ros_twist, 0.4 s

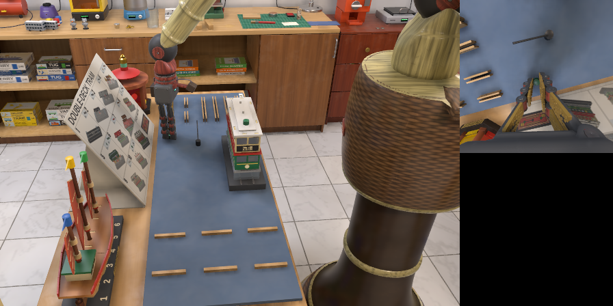R 734 -29 31, -1 0 -100, -1 100 0, 14. Base. Camera 362 1057 711, 13 -82 -56, -99 -17 1

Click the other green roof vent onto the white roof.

twist: {linear: {x: -0.002, y: -0.002, z: 0.001}, angular: {x: 0.00, y: 0.00, z: 0.00}}
gripper: {position: 0.000}
cmd_vel: {linear: {x: 0.000, y: 0.000}, angular: {z: 0.000}}
